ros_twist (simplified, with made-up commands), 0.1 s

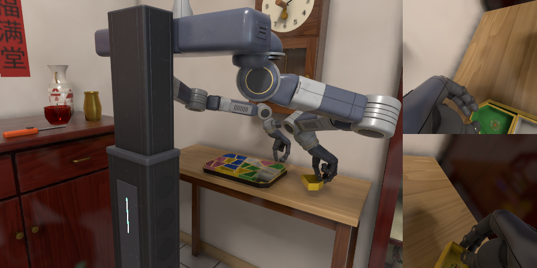R 452 -312 77, 0 0 -100, 47 -88 0, 0, tips 15 39 125, 24 52 126, 7 53 125, -10 40 59, -21 40 53. L 611 -84 68, -10 6 -99, -77 62 12, 13, tips 15 -33 124, 24 -61 126, 6 -61 125, -10 -41 61, -21 -40 55. Base. Camera -550 -532 452, 77 60 -22, 62 -79 1

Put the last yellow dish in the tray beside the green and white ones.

right_twist: {linear: {x: -0.013, y: 0.098, z: 0.013}, angular: {x: 0.04, y: 0.04, z: -0.23}}
right_gripper: {position: 0.000}
right_thumb: {thumb_x: 0.000, thumb_y: 0.000, thumb_z: 0.000}
right_index: {index_x: 0.000, index_y: 0.000, index_z: 0.000}
right_middle: {middle_x: 0.000, middle_y: 0.000, middle_z: 0.000}
right_ring: {ring_x: 0.000, ring_y: 0.000, ring_z: 0.000}
right_little: {little_x: 0.000, little_y: 0.000, little_z: 0.000}
left_twist: {linear: {x: -0.094, y: 0.208, z: 0.039}, angular: {x: -0.04, y: -0.05, z: 1.01}}
left_gripper: {position: 0.013}
left_thumb: {thumb_x: 0.000, thumb_y: 0.000, thumb_z: 0.000}
left_index: {index_x: 0.000, index_y: 0.000, index_z: 0.000}
left_middle: {middle_x: 0.000, middle_y: 0.000, middle_z: 0.000}
left_ring: {ring_x: 0.000, ring_y: 0.008, ring_z: 0.017}
left_little: {little_x: -0.005, little_y: -0.003, little_z: 0.014}
cmd_vel: {linear: {x: 0.000, y: 0.000}, angular: {z: 0.00}}
